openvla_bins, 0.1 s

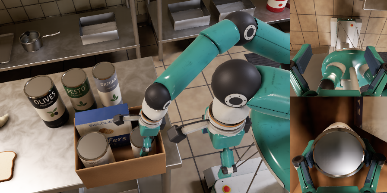R -10 146 893, -19 63 76, -14 -78 61, 78. L 152 121 596, 7 61 79, -18 -77 61, 96. Camera 1796, -7 -61 -79

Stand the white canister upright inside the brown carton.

128 130 130 128 129 129 182 128 128 128 128 128 128 255
